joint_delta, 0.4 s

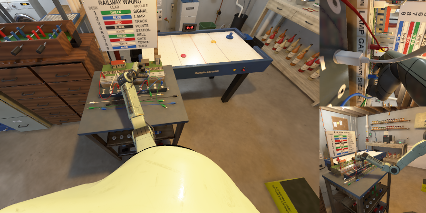R joints -32 34 79 -45 -57 -19, 803 262 77, 60 -60 -53, 76 63 15, 11, tips 22 35 129, 24 78 131, 8 53 89, -13 48 80. Torso joints 548. Base. Camera 102 15 668, 57 12 -81, 20 -98 0

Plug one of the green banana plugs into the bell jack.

R488549583608343489499t500500500i500500500m500500500r500500500 B500500500
